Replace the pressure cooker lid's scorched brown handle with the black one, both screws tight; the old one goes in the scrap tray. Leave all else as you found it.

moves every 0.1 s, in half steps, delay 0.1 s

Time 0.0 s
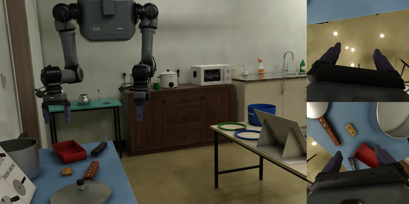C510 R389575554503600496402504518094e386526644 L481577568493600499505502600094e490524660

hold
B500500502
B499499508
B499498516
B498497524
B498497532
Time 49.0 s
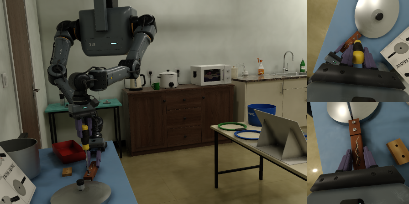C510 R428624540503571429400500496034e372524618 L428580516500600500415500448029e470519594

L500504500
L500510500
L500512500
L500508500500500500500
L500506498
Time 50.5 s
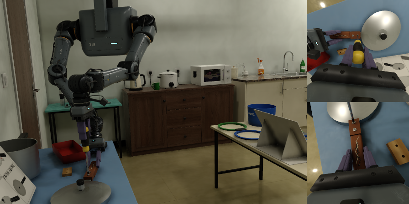C510 R428624540503571429400500496034e372524618 L428582516500600501494501400029e468521597

L500504502498380501500
L500504500498380501500
L498504500498380500500
L498504500498380501500
L500504500498380501500
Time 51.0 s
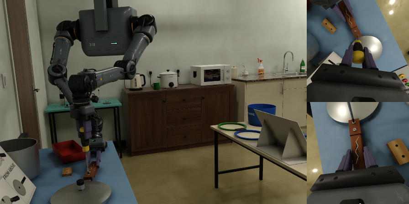C510 R428624540503571429400500496034e372524618 L428582516501600501587500451029e463520597

L500504500498380501500e467472492
L500504500498380501500
L498504500498380500500
L498504500498380500500
L500504500498380500500
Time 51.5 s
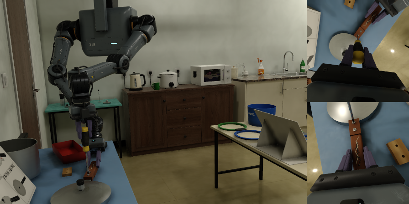C510 R428624540503571429400500496034e372524618 L428582516500600501582499558029e455511594

L500504500498382500500
L500504500498382500500
L500504500498382500500
L500502500498398500500
L500488500498480500500
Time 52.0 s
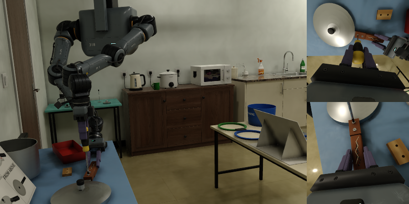C510 R428624540503571429400500496034e372524618 L428582516500600501483499599029e451501590

L500474500500570500500e499518512
L500482500500610500500e507528512
L500498500500618500500
L501506502502618500500
L502504500502618500500
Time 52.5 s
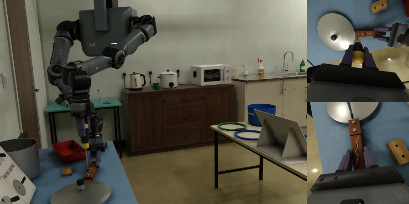C510 R428624540503571429400500496034e372524618 L428579516500600500534500594029e452505592

L500504500500618502500
L500502500500618502500
L502502500500616500500
L502502499500616500500
L502502500500616500500
